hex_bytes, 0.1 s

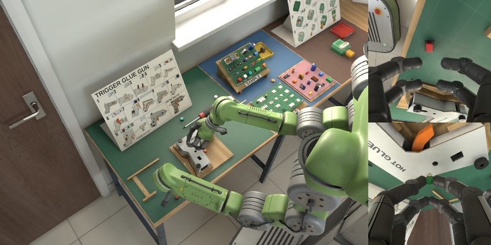R 30 1163 729, -47 88 -4, 9 0 -100, 6, tips 18 -11 146, 18 11 146, -18 4 146, -18 -7 146. L -27 1224 547, 14 96 26, -88 0 47, 24, tips 19 22 130, 18 -18 130, -18 -18 130, -18 18 130. Base. Camera 2009, 0 81 58, 100 0 0

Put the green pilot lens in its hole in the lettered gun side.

8298238547EC7F47EAFFF800800800800800800800800800800800800800800800800800800CC58007D88028007F780E80080080080080F801800800800
